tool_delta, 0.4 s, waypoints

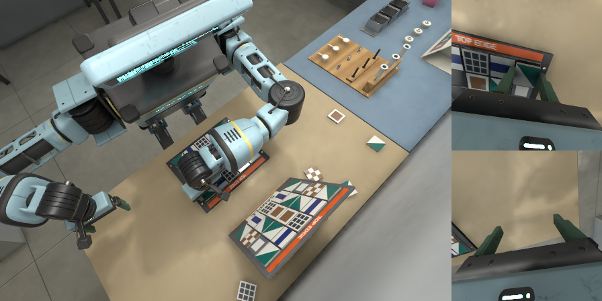R -398 685 113, 0 100 0, -83 0 -55, 105. L -110 736 203, 1 100 0, -76 0 -66, 47. Base. Camera 774, -6 90 43, 100 7 0

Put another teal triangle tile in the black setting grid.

L499500509500500500492
